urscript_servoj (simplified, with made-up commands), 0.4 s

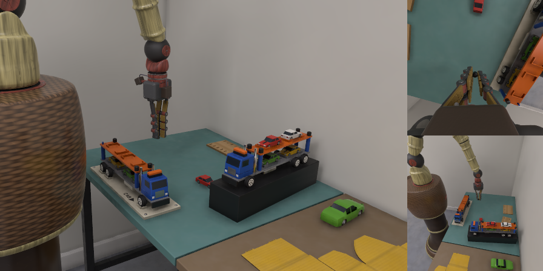R joints -3 22 53 85 -1 20 84, 535 24 124, 1 0 -100, -99 -16 -1, 12. Torso joints 398. Base. Camera -354 -944 573, 72 62 -33, 66 -75 4
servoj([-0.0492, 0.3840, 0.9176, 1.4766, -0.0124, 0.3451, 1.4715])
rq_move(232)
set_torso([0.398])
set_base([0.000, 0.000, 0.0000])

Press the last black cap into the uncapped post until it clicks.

servoj([-0.2080, 0.1795, 0.9857, 1.7147, -0.0204, 0.2565, 1.6137])
rq_move(241)
set_base([0.000, 0.000, 0.0001])
